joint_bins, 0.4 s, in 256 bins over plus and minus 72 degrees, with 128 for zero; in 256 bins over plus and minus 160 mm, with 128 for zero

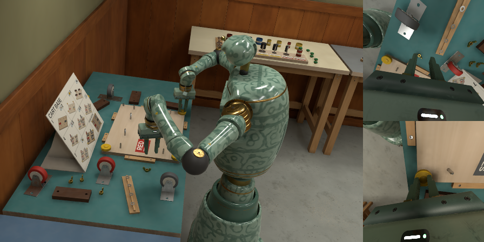R joints 88 65 -93 132 -133 100 -76, 370 -261 45, 0 0 -100, 92 39 0, 20. L joints 75 73 -53 125 140 -132 38, 390 337 158, 0 0 -100, 87 49 -1, 31. Torso joints 286. Base. Camera 108 1611 1073, 12 -86 -50, -97 -20 12

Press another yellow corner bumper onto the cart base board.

129 127 128 128 128 129 128 72 128 128 128 128 128 128 128 71 128 128 128 128
